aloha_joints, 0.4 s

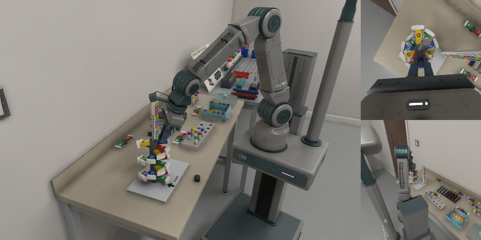R joints 33 14 10 111 -20 38 28, 506 -243 1000, 22 -28 -94, -62 -78 9, 14. Torso joints 470. Base. Camera 1112 292 1491, -71 -54 -46, -61 79 2
[0.582, 0.248, 0.181, 1.942, -0.353, 0.663, 0.493, 0.13, 0.470, 0.000, 0.000, 0.000]

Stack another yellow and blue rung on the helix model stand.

[0.582, 0.243, 0.181, 1.943, -0.351, 0.666, 0.491, 0.25, 0.470, 0.000, 0.000, 0.000]
